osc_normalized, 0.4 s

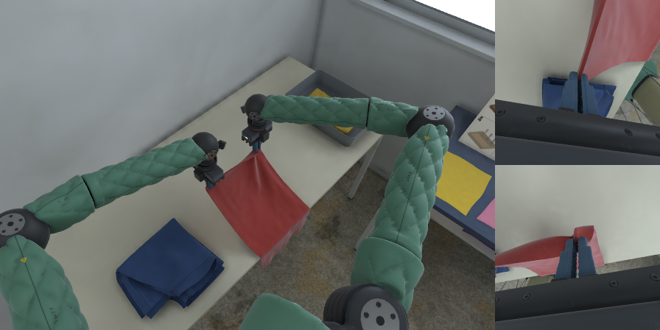R 729 -459 239, 1 0 -100, 17 -98 0, 5. L 689 -231 240, 1 0 -100, -99 -17 -1, 3. Base. Camera 95 22 1219, 48 -33 -81, -57 -82 -1

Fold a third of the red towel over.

[0.352, 0.061, -0.158, 0.010, -0.036, -0.001, 0.88, 0.354, 0.060, -0.161, 0.019, -0.039, -0.001, 1.00, 0.000, 0.000, 0.000]
